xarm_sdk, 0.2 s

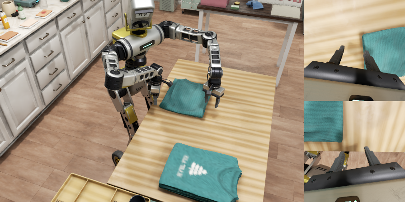R 295 -106 914, 0 0 -100, 64 -77 0, 58. L 546 92 923, 0 0 -100, -100 -8 0, 58. Base. Camera 1275 -1051 2048, -56 52 -64, 69 73 -1
right.set_servo_cartesian([295.4, -106.1, 914.0, 180.0, -0.1, 40.0])
right.set_gripper_position(451)
left.set_servo_cartesian([545.9, 91.6, 923.2, 179.8, 0.2, -85.3])
left.set_gripper_position(447)
base.move(0.0, 0.0, 0.0)

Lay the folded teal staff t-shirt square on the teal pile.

right.set_servo_cartesian([295.4, -105.8, 914.1, 179.9, -0.1, 40.0])
left.set_servo_cartesian([545.9, 91.9, 923.2, 179.9, 0.1, -85.3])
base.move(0.0, 0.0, -3.3)
